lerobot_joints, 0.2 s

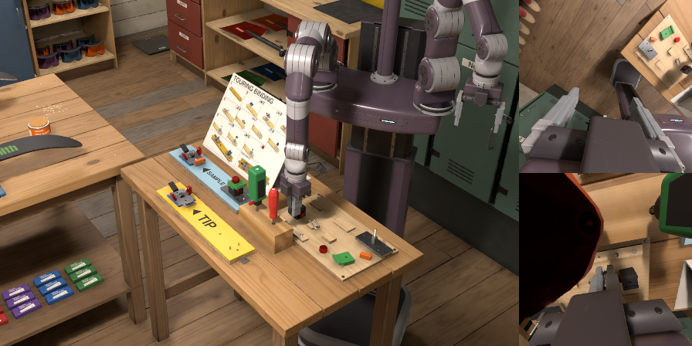R joints -8 51 28 104 4 -4 35, 364 -146 72, 1 0 -100, -51 -86 0, 8. L joints 37 -7 2 133 0 52 -37, 248 334 429, 0 0 -100, 0 -100 0, 94. Torso joints 900. Base. Camera 2002 431 1346, -77 -33 -55, -39 92 0
{"right_j1.pos": -8.2, "right_j2.pos": 51.2, "right_j3.pos": 28.3, "right_j4.pos": 104.0, "right_j5.pos": 3.6, "right_j6.pos": -3.8, "right_j7.pos": 35.4, "right_grip.pos": 8, "left_j1.pos": 37.5, "left_j2.pos": -6.9, "left_j3.pos": 2.0, "left_j4.pos": 132.9, "left_j5.pos": -0.4, "left_j6.pos": 52.1, "left_j7.pos": -37.2, "left_grip.pos": 100, "t1.pos": 899.8, "forward.pos": 0.0, "left.pos": 0.0, "turn_left.pos": 0.0}

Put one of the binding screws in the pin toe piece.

{"right_j1.pos": -5.5, "right_j2.pos": 44.5, "right_j3.pos": 30.0, "right_j4.pos": 114.3, "right_j5.pos": 1.3, "right_j6.pos": -8.8, "right_j7.pos": 35.1, "right_grip.pos": 0, "left_j1.pos": 37.4, "left_j2.pos": -7.1, "left_j3.pos": 2.2, "left_j4.pos": 132.7, "left_j5.pos": -0.4, "left_j6.pos": 52.1, "left_j7.pos": -37.2, "left_grip.pos": 100, "t1.pos": 899.7, "forward.pos": 0.1, "left.pos": 0.0, "turn_left.pos": 0.0}
